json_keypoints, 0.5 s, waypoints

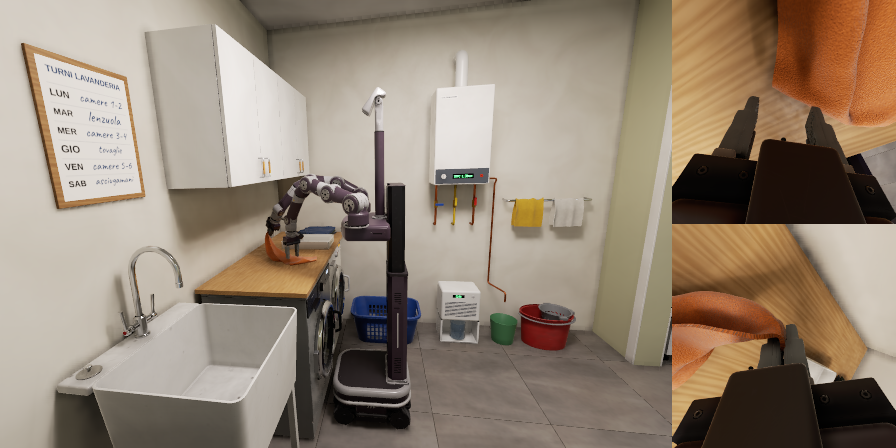R 681 -245 1039, 48 -39 -78, 61 -50 62, 7. L 475 -63 945, 1 0 -100, -69 -73 -1, 54. Base. Camera -42 1655 1484, 14 -97 -19, -99 -13 -3
{"right": {"points": [622.4, -197.9, 1133.5, 672.4, -237.8, 1031.1, 688.7, -251.2, 1047.8]}, "left": {"points": [474.2, -63.2, 1065.3, 449.4, -89.8, 945.0, 500.5, -35.7, 945.5]}, "base": [0.0, 0.0, 0.000]}

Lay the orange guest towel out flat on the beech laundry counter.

{"right": {"points": [622.4, -197.8, 1133.5, 673.0, -238.2, 1031.7, 688.2, -250.6, 1047.2]}, "left": {"points": [499.3, -89.2, 1047.1, 477.0, -116.1, 926.9, 524.4, -62.7, 927.4]}, "base": [-0.1, 0.1, 0.000]}
